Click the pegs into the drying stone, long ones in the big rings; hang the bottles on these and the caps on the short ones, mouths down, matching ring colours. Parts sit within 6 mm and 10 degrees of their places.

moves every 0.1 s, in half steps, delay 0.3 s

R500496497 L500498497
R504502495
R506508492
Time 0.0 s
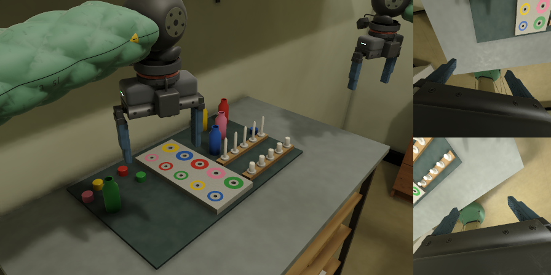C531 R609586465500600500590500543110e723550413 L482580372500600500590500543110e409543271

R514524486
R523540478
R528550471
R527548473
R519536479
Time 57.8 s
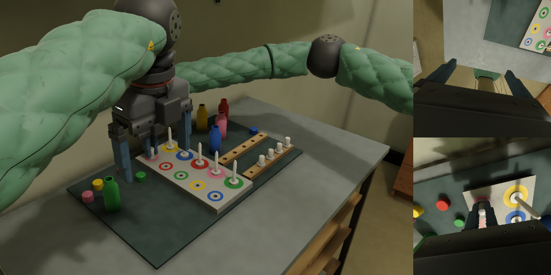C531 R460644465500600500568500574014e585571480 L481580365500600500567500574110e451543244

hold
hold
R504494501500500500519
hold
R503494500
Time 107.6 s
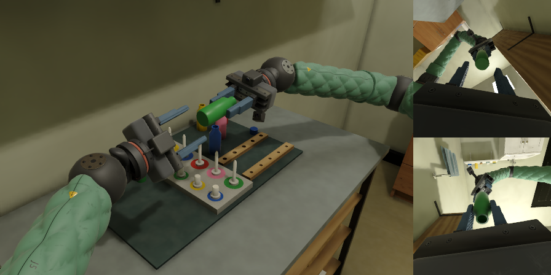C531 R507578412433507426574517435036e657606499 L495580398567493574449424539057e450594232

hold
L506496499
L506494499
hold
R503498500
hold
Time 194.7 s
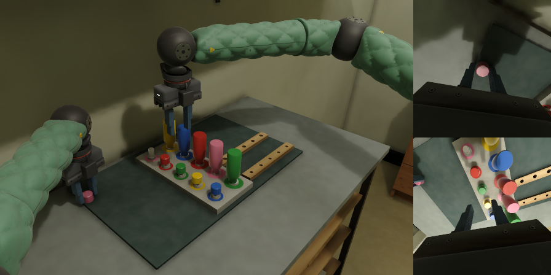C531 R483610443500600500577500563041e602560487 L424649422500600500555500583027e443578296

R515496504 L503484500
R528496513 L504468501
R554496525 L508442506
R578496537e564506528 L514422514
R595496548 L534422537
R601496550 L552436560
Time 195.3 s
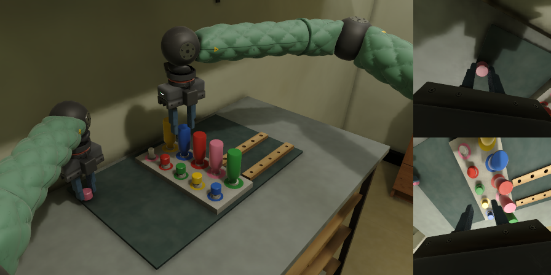C531 R487610445500600500577500563041e605560488 L424645422500600500555500583027e444577296

R598500548 L568466578
R584500542 L572484586
R559498529 L572498586
R537496517 L572498586
R519496505 L572496583
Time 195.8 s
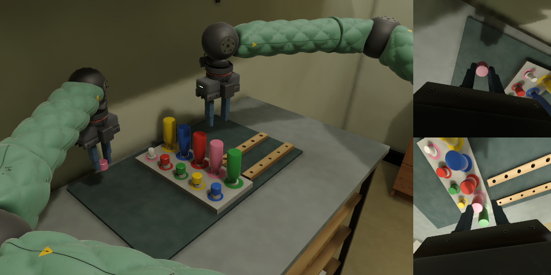C531 R510610456499600500577500563041e628561497 L435631435500600500555500583027e446571306

R510496500 L573496582e537506601
L566498574e537506591
L557500563e536510583
L534508537e526516557
R500496497e488506498 L516512518
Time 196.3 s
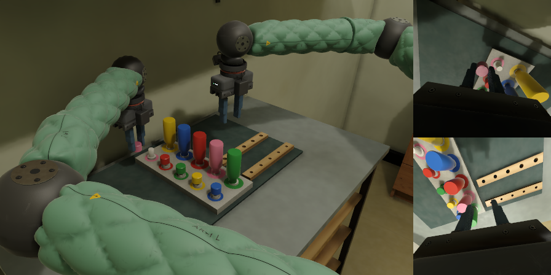C531 R517610460500600500577500563041e637562499 L454631457500600500555500583027e453571328

Re493500499 L502510501
L500504497
R501498496 L501502496
hold
hold
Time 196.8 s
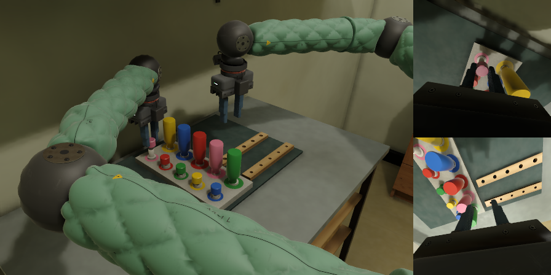C531 R518610460500600500577500563041e638561499 L460633465500600500555500583027e457571338

hold
hold
hold
R499496494 L498496496
R498496493 L498496493
hold
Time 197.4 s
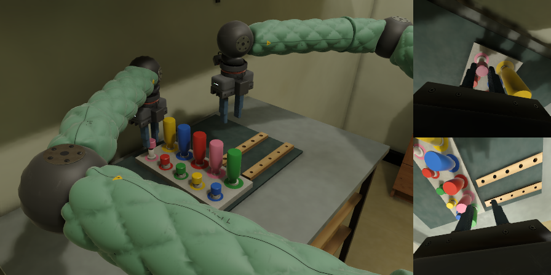C531 R518610460500600500578500563041e638561499 L460634465500600500555500583027e457571338

hold
hold
L501504498
L500512497
L500520497
R500496497 L500522497
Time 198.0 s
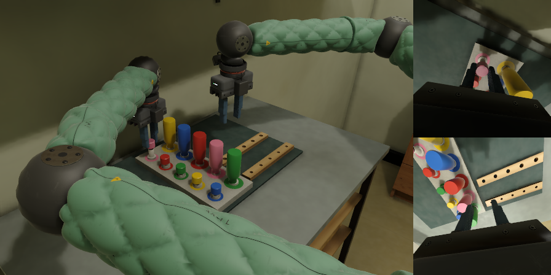C531 R517610459500600500577500563041e637561499 L460634465500600500555500583027e457571337

L501520496
L501514496
L500506497
L501502498500500500514
hold
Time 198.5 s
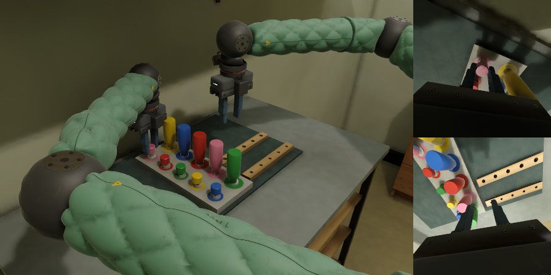C531 R517610460500600500577500563041e637561499 L460639465500600500555500583027e457574337

hold
hold
L500494497
R501486496 L500484497
R508476496500500500529 L500470497
R534476496 L501442496
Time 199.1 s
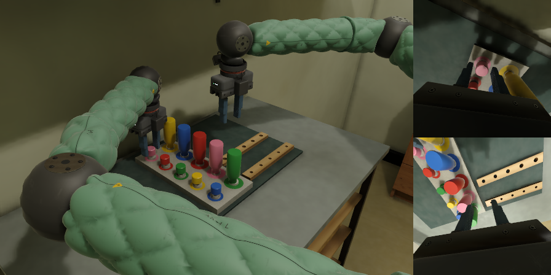C531 R517610460500600500577500563041e637561499 L460640465500600500555500583041e457575337

R564484497 L501416496
R589490497 L504396495
R601494499 L503390490
R604496498e592512507 L504398470
R601498499e590512503 L504410444500500500529
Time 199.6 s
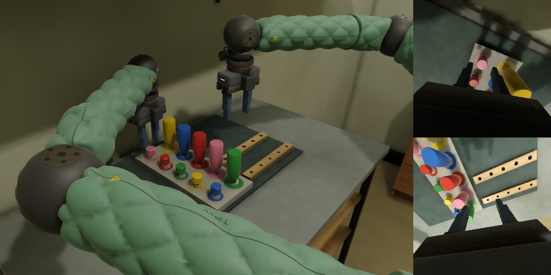C531 R523606459500600500577500563070e643560499 L460630465500600500555500583041e457570337

R588496496e580508500 L506440415
R575496496 L508466397
R552496496 L512490386
R531498497 L512496386
R516500500 L512500386
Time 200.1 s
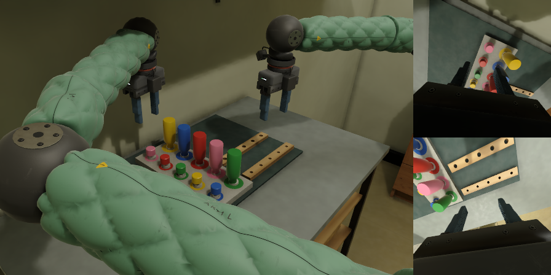C531 R549606460499600500577500563070e668562500 L461607455499600500555500583064e454559327

R508498499 L513500385e478508406
L514498383e482506404
L513498388e487506408
L513500395
L510500411
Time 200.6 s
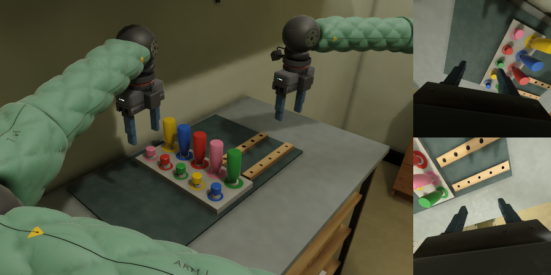C531 R557606460500600500578500563070e676563499 L464606426499600500555500583070e446559300

L507498434
L504498460
L502498478
L503498490
L502498494
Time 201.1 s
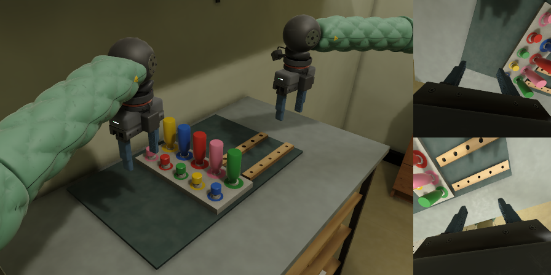C531 R557606459500600500578500563070e676563499 L466606403499600500555500583070e444560278

hold
hold
hold
hold
L501498498
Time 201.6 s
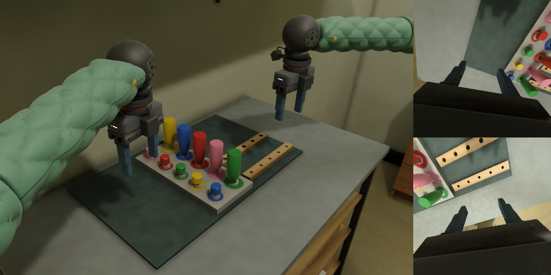C531 R557606459500600500577500563070e676563499 L466606400500600500555500583070e443560275

R503498500 L503498500
hold
hold
L501498498
hold
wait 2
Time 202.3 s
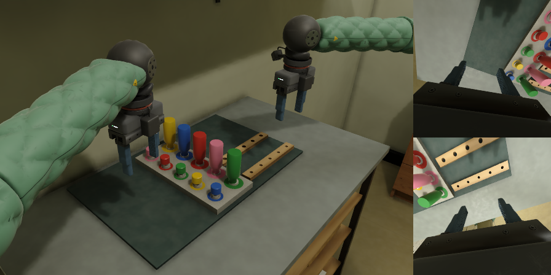C531 R557606460500600500578500563070e677563499 L467606400500600500555500583070e443560276

hold
hold
hold
hold
hold
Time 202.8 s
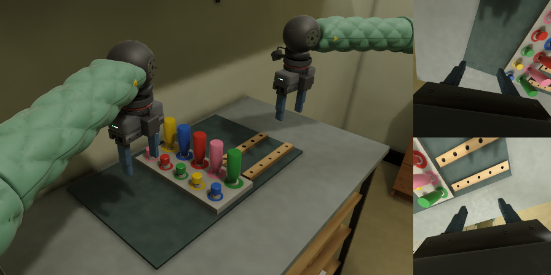C531 R557606460500600500577500563070e677563499 L467606400500600500555500583070e443560276

done
